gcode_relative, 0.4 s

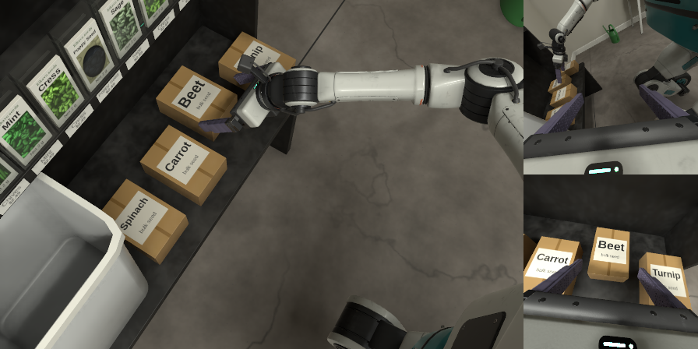R 653 -361 95, 65 0 -76, 0 -100 0, 128. L 299 84 225, 5 -85 -52, -95 12 -28, 128. Camera 326 72 992, 17 -34 -92, -85 -52 3

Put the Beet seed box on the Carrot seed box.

T1 G91 G1 X27.2 Y2.0 Z0.0 A-0.1 B-0.5 C0.5 S128.0
